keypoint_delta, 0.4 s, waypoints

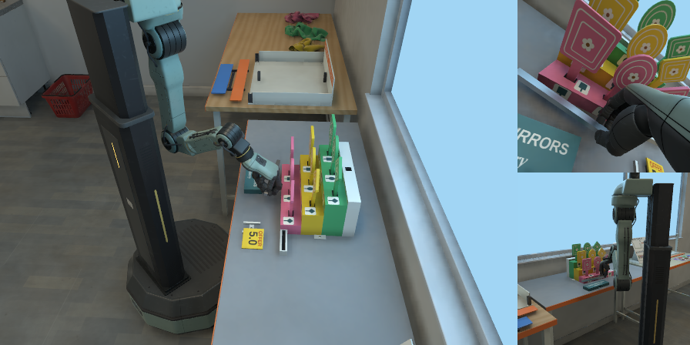R 20 943 1078, 0 100 -1, 97 0 -24, 8, tips 21 47 146, 31 74 149, 8 74 148, -13 51 67. Base. Camera 994, 0 63 78, 100 1 0

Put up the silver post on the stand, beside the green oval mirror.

R486362497573491445557481462t500522491i498488496m499487495r500501500 B500500500
